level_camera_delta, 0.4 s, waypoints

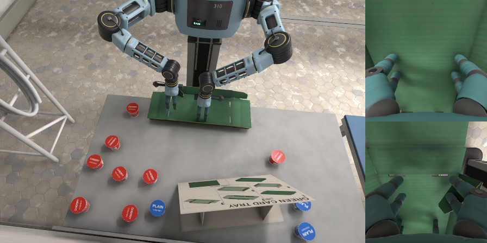R -49 907 643, -1 100 0, 10 0 99, 80, tips 19 -48 131, 19 48 131, -19 47 131, -19 -48 131. L 109 934 597, 0 100 0, -12 0 -99, 100, tips 19 58 131, 19 -58 131, -19 -58 131, -19 58 131. Base. Camera 1799, 0 87 49, 100 -1 0

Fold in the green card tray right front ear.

R510484507496500500501i500500500m500501500r500500500 L501506500499500500485t499500501i500504501m500501501r500499500 B500500500
